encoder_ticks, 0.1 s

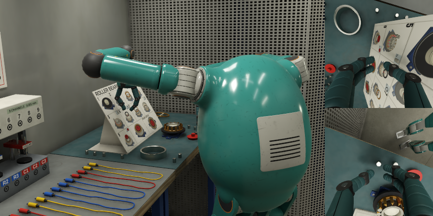R joints 95 37 -82 92 90 -80 -86, 458 -31 51, 0 0 -100, -94 34 0, 19, tips 0 -19 145, 12 17 146, -12 17 146. L joints 87 89 -67 111 -77 90 100, 414 341 180, 0 1 -100, 54 84 1, 20, tips 0 19 146, 12 -17 147, -12 -18 147. Torso joints 476. Base. Camera -1209 794 577, 91 -34 -24, -36 -93 -3
3126,2469,1114,3097,3073,1136,1072,19,0,-19,145,12,17,146,-12,17,146,3042,3063,1281,3315,1167,3075,3188,20,0,19,146,12,-17,147,-12,-18,147,476,0,0,2048

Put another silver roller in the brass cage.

3119,2479,1112,3106,3068,1140,1076,19,0,-19,145,12,18,147,-12,18,147,3042,3062,1282,3315,1167,3076,3189,20,0,19,146,12,-18,147,-12,-19,146,476,0,0,2048
